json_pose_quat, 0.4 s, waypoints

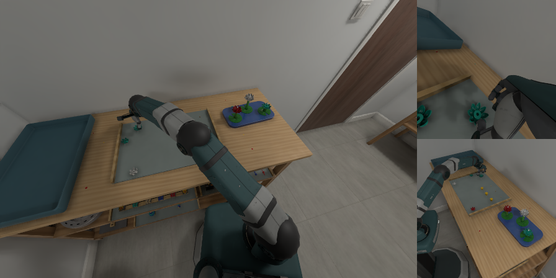R 510 638 37, -13 16 -98, 79 61 0, 29, tips 16 16 107, 16 78 108, 6 44 74. Camera 14 181 615, 60 6 -80, 10 -99 0
{"arm": {"position": [0.510, 0.638, 0.037], "rotation": [0.094, -0.440, -0.892, -0.046], "gripper": 0.029, "thumb": [0.016, 0.016, 0.107], "index": [0.016, 0.078, 0.108], "middle": [0.006, 0.044, 0.074]}}

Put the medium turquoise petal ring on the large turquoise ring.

{"arm": {"position": [0.507, 0.642, 0.008], "rotation": [0.095, -0.436, -0.894, -0.045], "index": [0.016, 0.078, 0.107]}}
